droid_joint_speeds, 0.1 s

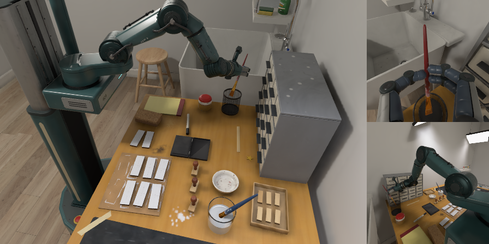R joints -23 16 52 97 111 50 -58, 646 277 199, 47 78 -41, 85 -52 0, 2, tips 0 -10 108, 10 7 109, -10 7 109. Torso joints 684. Camera 580 -717 746, -14 74 -66, 98 19 0

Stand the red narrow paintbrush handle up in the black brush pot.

[-0.01, 0.08, 0.53, -0.18, 0.18, 0.17, -0.40, 1.00, 0.000, 0.000, 0.000, 0.000, 0.000, 0.000, 0.000, 0.000, 0.000, 0.000]
